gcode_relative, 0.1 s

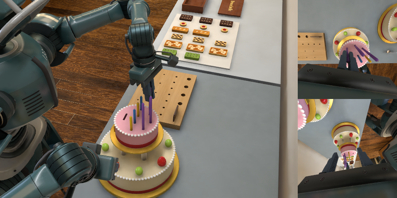R 379 -228 1193, 0 62 -79, -100 0 0, 60. L 436 77 1160, 13 -5 -99, -32 -95 0, 7. Base. Camera 586 -682 1822, -15 74 -66, 98 20 0

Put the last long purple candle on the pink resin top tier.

T2 G91 G1 X-0.1 Y0.0 Z-2.4 A0.0 B0.0 C0.0 S4.3
